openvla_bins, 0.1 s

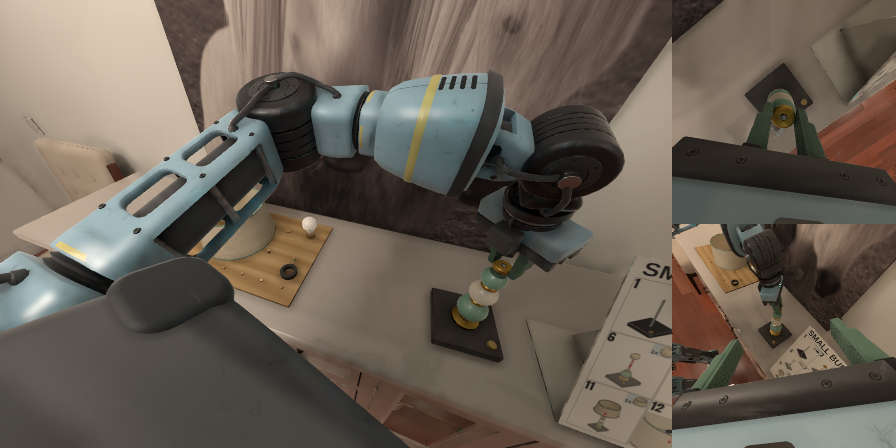R 414 15 41, -40 -5 91, 71 -65 27, 110. L 281 65 375, 26 65 71, 38 61 -70, 27. Base. Head 35 41. Camera 505, 0 -76 -65

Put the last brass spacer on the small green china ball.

128 128 128 128 128 128 255 128 129 129 128 128 128 2 128 128 128 128 128
